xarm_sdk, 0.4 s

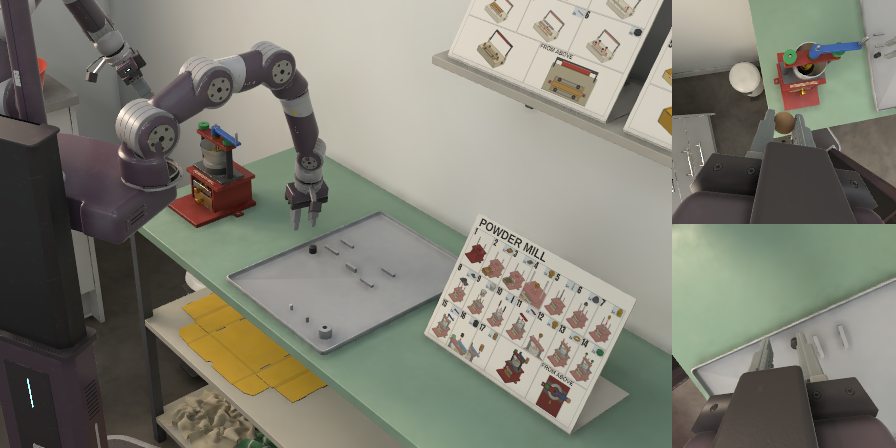R 470 -330 927, 15 19 -97, 77 -64 0, 36. L 510 137 1161, 33 -33 -88, -70 -71 0, 27. Base. Camera -1491 -1363 2276, 77 37 -52, 43 -90 0
right.set_servo_cartesian([469.6, -330.5, 926.6, -179.7, -13.9, 50.4])
right.set_gripper_position(323)
left.set_servo_cartesian([509.6, 137.5, 1160.9, 179.9, -27.9, -44.8])
left.set_gripper_position(244)
base.move(0.0, 0.0, 0.0)

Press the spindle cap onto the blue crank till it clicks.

right.set_servo_cartesian([465.7, -360.6, 898.7, -180.1, -14.6, 50.7])
left.set_servo_cartesian([509.6, 137.2, 1160.8, 179.9, -27.9, -44.7])
left.set_gripper_position(4)
base.move(0.0, -0.1, 0.0)
